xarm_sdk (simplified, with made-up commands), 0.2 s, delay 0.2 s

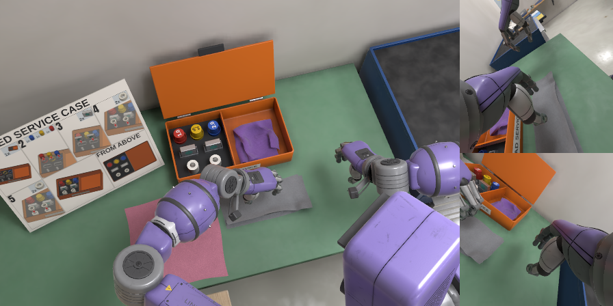R 408 -181 138, 3 0 -100, 100 -7 3, 45, tips 15 17 124, 23 77 125, 6 77 125, -10 40 66. L 440 45 90, 0 -2 -100, -3 100 -2, 56, tips 15 -11 124, 21 -82 125, 4 -82 125, -13 -83 122. Base. Camera 69 255 1300, 39 -13 -91, -38 -93 -3
right.set_servo_cartesian([407.7, -181.3, 137.5, 178.2, 0.0, 86.1])
right.set_gripper_position(400)
right.move_thumb(15.2, 16.9, 124.0)
right.move_index(23.5, 77.1, 125.2)
right.move_middle(6.3, 77.1, 125.3)
right.move_ring(-9.9, 40.5, 66.1)
left.set_servo_cartesian([439.7, 45.5, 89.8, -178.8, 0.2, -178.2])
left.set_gripper_position(495)
left.move_thumb(14.6, -11.3, 124.0)
left.move_index(21.1, -82.2, 124.9)
left.move_middle(3.8, -82.2, 125.2)
left.move_ring(-12.9, -82.6, 121.6)
base.move(0.0, 0.0, 0.0)

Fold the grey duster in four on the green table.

right.set_servo_cartesian([416.0, -198.7, 142.9, 179.3, 0.0, 87.4])
right.move_thumb(15.3, 16.9, 124.0)
right.move_index(23.4, 76.8, 125.2)
right.move_middle(6.3, 76.8, 125.2)
right.move_ring(-9.8, 40.5, 66.2)
left.set_servo_cartesian([443.0, 33.8, 87.6, -179.5, -0.1, -187.8])
left.move_index(21.1, -82.3, 124.9)
left.move_middle(3.8, -82.1, 125.1)
left.move_ring(-12.8, -82.8, 121.7)
base.move(0.1, -0.2, 0.0)
